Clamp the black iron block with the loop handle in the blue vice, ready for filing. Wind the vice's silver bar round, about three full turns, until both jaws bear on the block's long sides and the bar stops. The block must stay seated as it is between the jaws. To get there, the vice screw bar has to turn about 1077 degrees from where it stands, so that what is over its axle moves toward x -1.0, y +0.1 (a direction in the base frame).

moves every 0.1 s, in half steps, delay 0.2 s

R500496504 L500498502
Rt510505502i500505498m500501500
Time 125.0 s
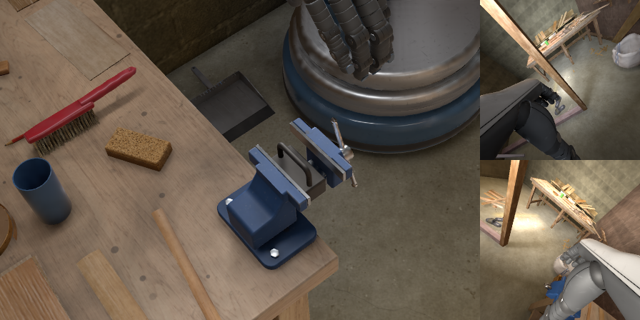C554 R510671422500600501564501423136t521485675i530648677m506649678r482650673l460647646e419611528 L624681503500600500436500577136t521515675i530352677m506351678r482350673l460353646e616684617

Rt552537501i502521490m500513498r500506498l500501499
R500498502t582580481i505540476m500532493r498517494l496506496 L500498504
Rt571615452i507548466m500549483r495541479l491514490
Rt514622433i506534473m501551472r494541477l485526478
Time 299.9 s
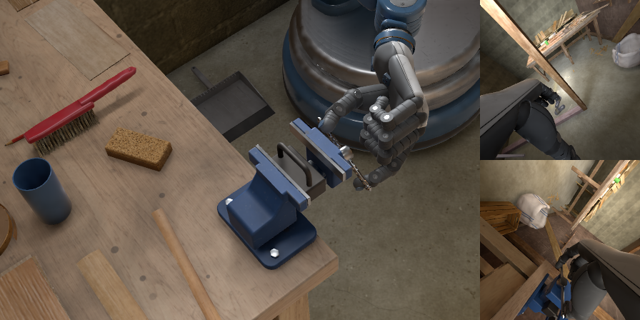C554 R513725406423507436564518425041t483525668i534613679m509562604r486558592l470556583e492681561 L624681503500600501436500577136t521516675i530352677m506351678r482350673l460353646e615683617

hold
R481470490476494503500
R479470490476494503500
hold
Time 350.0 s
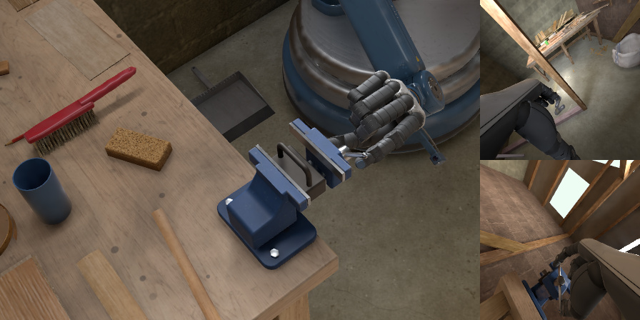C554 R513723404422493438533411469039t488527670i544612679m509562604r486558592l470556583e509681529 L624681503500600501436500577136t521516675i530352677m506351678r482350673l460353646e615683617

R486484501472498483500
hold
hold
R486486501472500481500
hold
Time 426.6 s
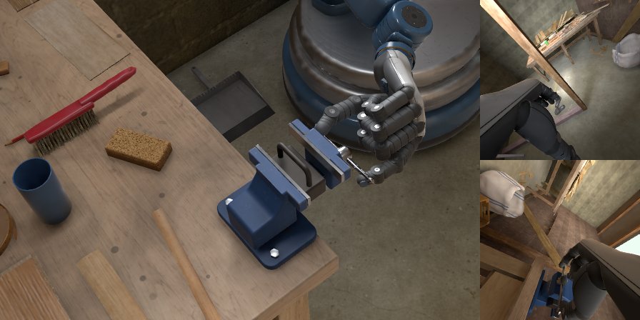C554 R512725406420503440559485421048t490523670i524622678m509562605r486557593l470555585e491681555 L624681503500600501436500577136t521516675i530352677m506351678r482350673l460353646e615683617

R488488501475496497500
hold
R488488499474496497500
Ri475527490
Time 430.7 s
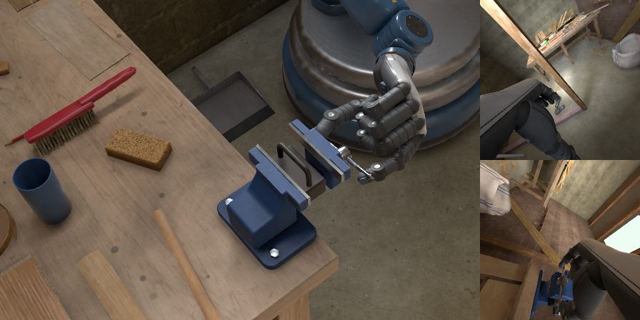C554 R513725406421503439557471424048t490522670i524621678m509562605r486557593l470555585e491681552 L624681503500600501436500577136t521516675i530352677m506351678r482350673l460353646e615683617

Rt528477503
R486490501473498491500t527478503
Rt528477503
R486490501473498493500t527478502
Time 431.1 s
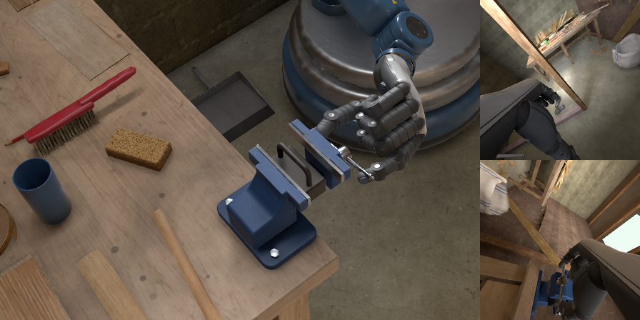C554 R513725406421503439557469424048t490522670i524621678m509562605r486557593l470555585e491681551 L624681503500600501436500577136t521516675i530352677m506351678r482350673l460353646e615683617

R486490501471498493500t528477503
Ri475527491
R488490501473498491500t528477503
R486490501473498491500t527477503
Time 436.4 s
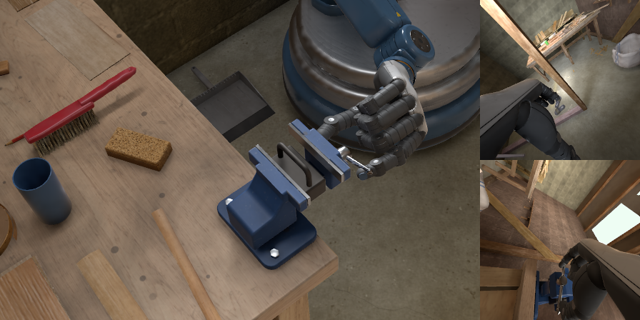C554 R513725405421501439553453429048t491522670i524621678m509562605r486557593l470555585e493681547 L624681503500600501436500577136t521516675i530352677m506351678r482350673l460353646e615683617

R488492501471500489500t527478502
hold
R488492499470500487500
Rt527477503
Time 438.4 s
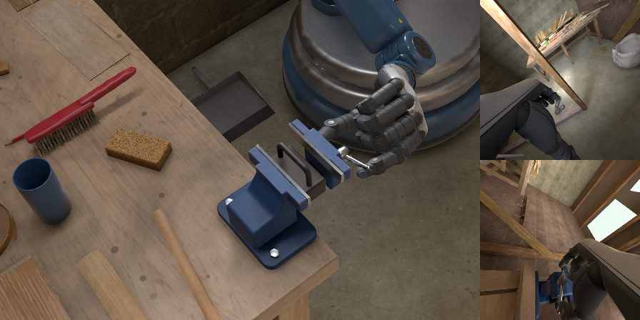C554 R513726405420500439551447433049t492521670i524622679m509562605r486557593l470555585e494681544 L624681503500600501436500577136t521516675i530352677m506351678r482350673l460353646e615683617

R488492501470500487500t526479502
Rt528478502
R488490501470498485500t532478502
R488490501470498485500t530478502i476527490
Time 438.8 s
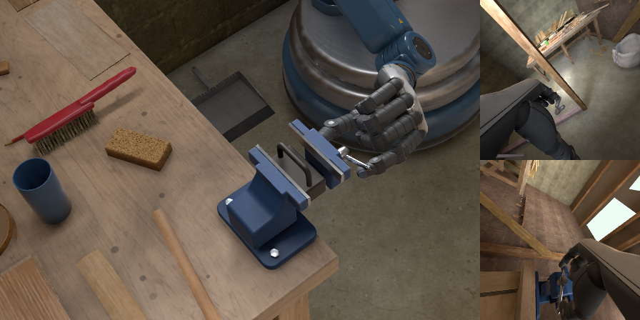C554 R513726405420500439551446433049t492521670i525622678m509562605r486557593l470555585e495681544 L624681503500600500436500577136t521516675i530352677m506351678r482350673l460353646e615683617

Rt528478503i476526491
R488492501470500487500t526478503
R488492501470500485500t526479503
R488490501470500485500t527478503
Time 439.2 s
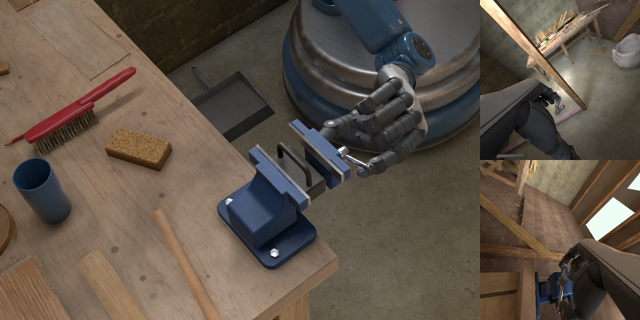C554 R513726405421500439551445434049t492522670i525622678m509562605r486557593l470555585e494681544 L624681503500600501436500577136t521516675i530352677m506351678r482350673l460353646e615683617

Rt526478503
R488490501468500485500t527478503i476524491
Rt526478502
Rt527478502
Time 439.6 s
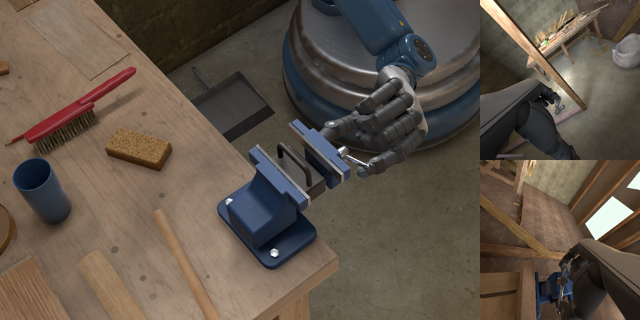C554 R513726405420500439550444434049t491522670i525623679m509562605r486557593l470555585e495681543 L624681503500600501436500577136t521516675i530352677m506351678r482350673l460353646e615683617

R488490501470498485500t526478502i476524491
Rt527478502
R488490501t526479502i476523491
R488490501470500485500t527478502
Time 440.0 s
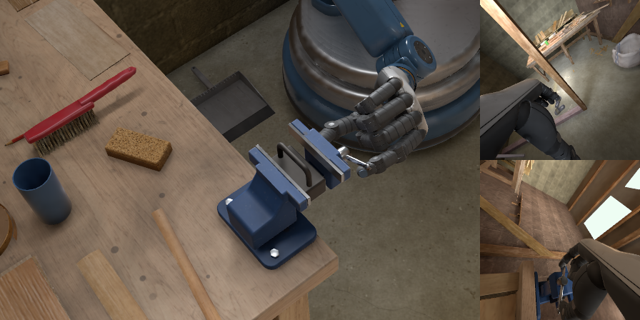C554 R513726405421500439550442435049t491522670i525623678m509562605r486557593l470555585e495681543 L624681503500600500436500577136t521516675i530352677m506351678r482350673l460353646e615683617

Rt526479502
Rt530478503i477523492
Rt528479502
Rt526479502
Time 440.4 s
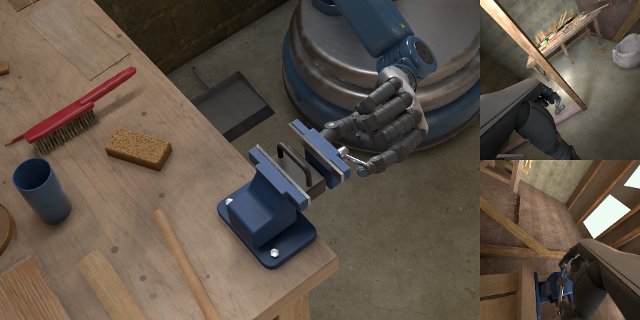C554 R513726405421500439549441436050t492521670i525622678m509562605r486557593l470555585e496681543 L624681503500600501436500577136t521516675i530352677m506351678r482350673l460353646e615683617

Rt530478502
Rt525479502
R488492501470498485500t527479502
R488492501470498483500t531478503i477522493
hold
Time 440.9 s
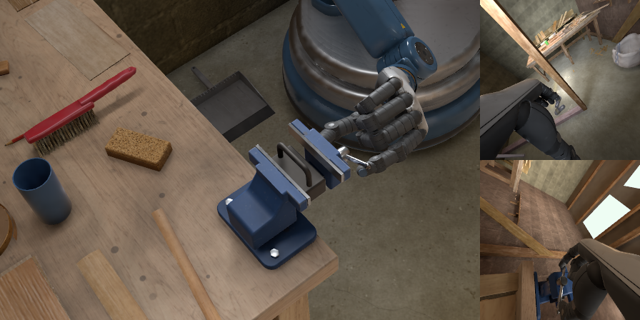C554 R513725405420499439549441436050t493521670i525622678m509562605r486557593l470555585e496681542 L624681503500600501436500577136t521516675i530352677m506351678r482350673l460353646e615683617

R488492501470500485500t531479503
R488492501470500485500
Rt527479502
R488492501470498485500t531479502i477522492
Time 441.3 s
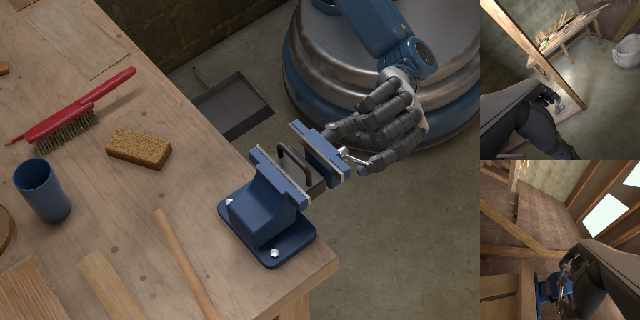C554 R513725405420500439548440437050t492520671i525622679m509562605r486557593l470555585e496681542 L624681503500600500436500577136t521516675i530352677m506351678r482350673l460353646e615683617

Rt527479502
R488492499470500485500t531479502
R488492499470500485500t528479502i477522492
R488492499468498485500t532479502
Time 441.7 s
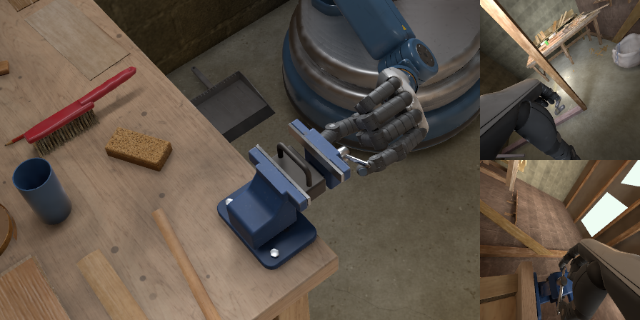C554 R513725405421500439548438438050t492520670i525622679m509562605r486557593l470555585e497681542 L624681503500600501436500577136t521516675i530352677m506351678r482350673l460353646e615683617

Rt526480502
R488492501470500483500t532479503i477522493
Rt527481503
R488494501470500485500t531479503
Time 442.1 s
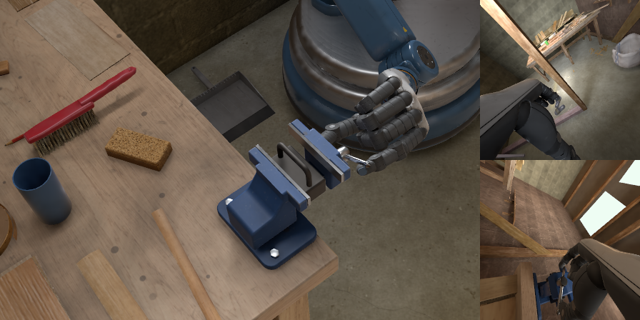C554 R514725404421499439547437439051t492519670i525621678m509562605r486557593l470555585e497681541 L624681503500600500436500577136t521516675i530352677m506351678r482350673l460353646e615683617

Rt528480502
R488492499470498485500t531479502
R488492499470498483500t527480502
Rt532480502
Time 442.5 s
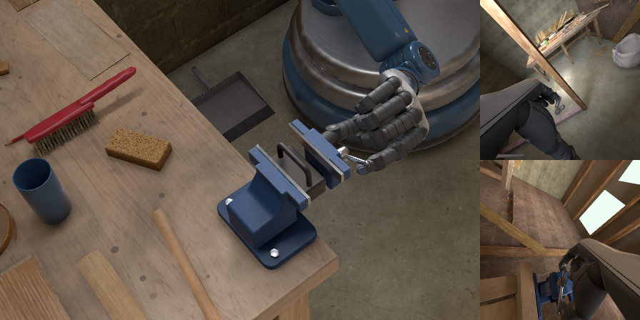C554 R514725404420500440546436439051t492520671i525621679m509562605r486557593l470555585e498681540 L624681503500600501436500577136t521516675i530352677m506351678r482350673l460353646e615683617

R488494499470500485500t527480502
R486494500468500485500t532480502
Rt527481502
Rt532479503
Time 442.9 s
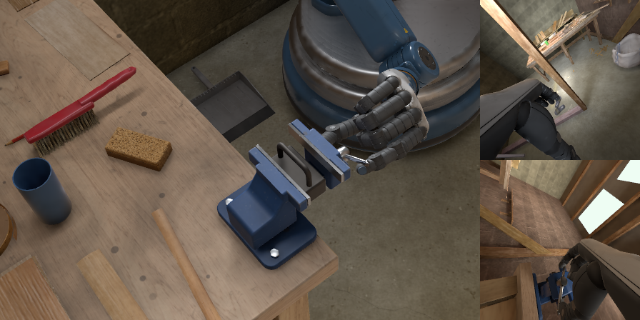C554 R514725404421500439546434440051t492519670i525621679m509562605r486557593l470555585e498681540 L624681503500600500436500577136t521516675i530352677m506351678r482350673l460353646e615683617

R488492501470500483500t527480502
Rt530480502
R488494501470500485500t527480502i477523492
R486494501470500485500t530481502
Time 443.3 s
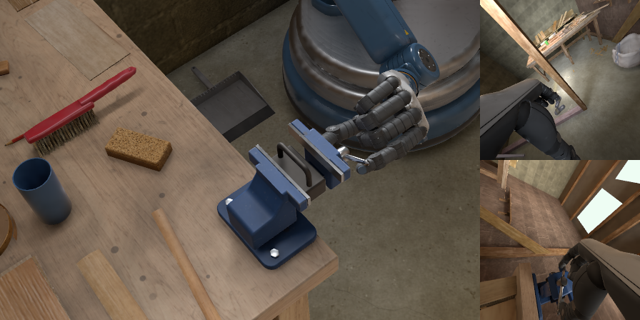C554 R514725404421500439545433441051t492519670i525621679m509562605r486557593l470555585e499681539 L624681503500600500436500577136t521516675i530352677m506351678r482350673l460353646e615683617

R488494501470500485500t526480502
R488494501470500485500t530480503
R488492501470500485500t527480502
R488492501470500483500t532480503
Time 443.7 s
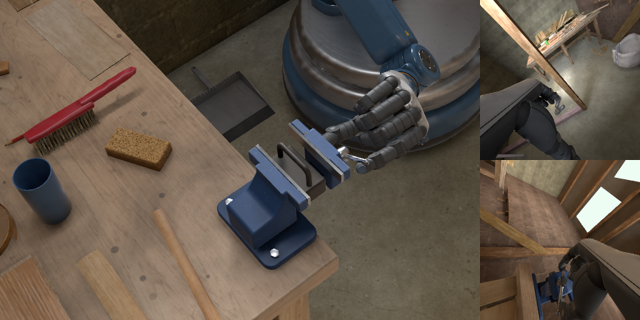C554 R514725404421500439545432442051t492520670i525621678m509562605r486557593l470555585e499681539 L624681503500600500436500577136t521516675i530352677m506351678r482350673l460353646e615683617

Rt527480502
R488492501470500485500t531480502
R488494501470500485500t527481502
R488494501470500483500t531481502
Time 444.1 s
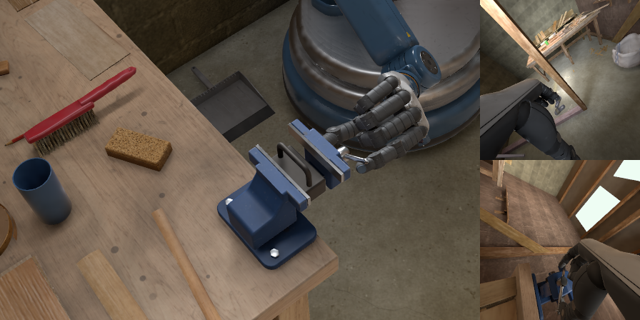C554 R514725404420500439544431443051t492519670i525621678m509562605r486557593l470555585e499681539 L624681503500600501436500577136t521516675i530352677m506351678r482350673l460353646e615683617

R488492501470498483500t526480502
Rt529479503
R488492499470500483500t527480502
Rt532480503
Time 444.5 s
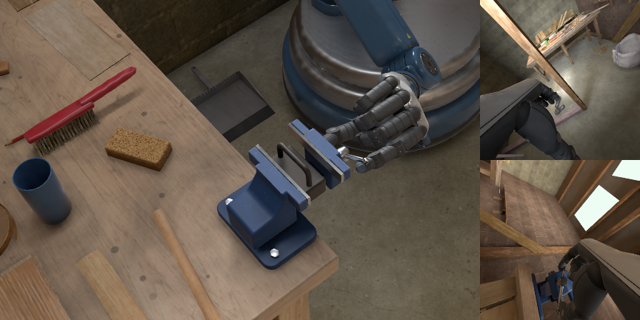C554 R514725404421499439544430444050t492520670i525622678m509562605r486557593l470555585e500681538 L624681503500600500436500577136t521516675i530352677m506351678r482350673l460353646e615683617

R488494501468500485500t527480502
Rt531479503
R488492501470500483500t528480503
Rt531479503
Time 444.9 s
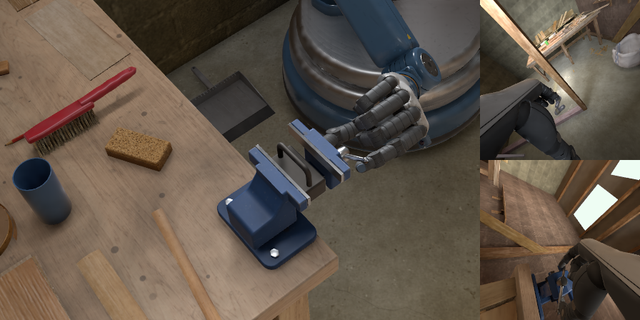C554 R514725404421499439543429444050t492520670i525622678m509562605r486557593l470555585e500681538 L624681503500600501436500577136t521516675i530352677m506351678r482350673l460353646e615683617

R486494501470500485500t527480502
Rt532479502
R488494501470500485500t527480502i477522492
R488494501468500485500t530480502
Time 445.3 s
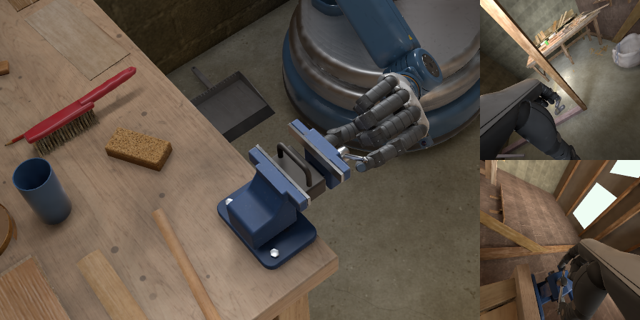C554 R514725404420500439542428445051t492520670i525621678m509562605r486557593l470555585e501681537 L624681503500600501436500577136t521516675i530352677m506351678r482350673l460353646e615683617

Rt527480502
R486494501470500485500t532479503i477522493
R486494501470500485500t527480502
Rt532480502
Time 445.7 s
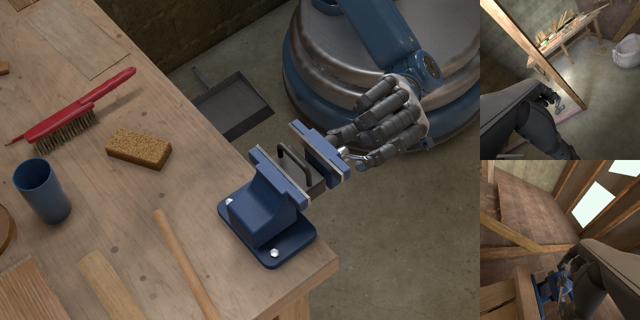C554 R514725404420499440541426446051t492519670i525621678m509562605r486557593l470555585e502681537 L624681503500600500436500577136t521516675i530352677m506351678r482350673l460353646e615683617

R486494501470500485500t527480502
Rt532479503
R488492501470500483500t527480502i477521493
Rt531479502
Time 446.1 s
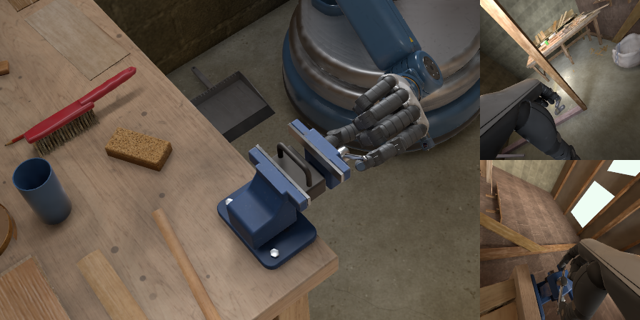C554 R514725404420499440541426447051t492520670i525622678m509562605r486557593l470555585e502681536 L624681503500600500436500577136t521516675i530352677m506351678r482350673l460353646e615683617

R488494501470500485500t528479502
R488494501468500485500t532479502
Rt531479502
R488494501470500483500t525480502
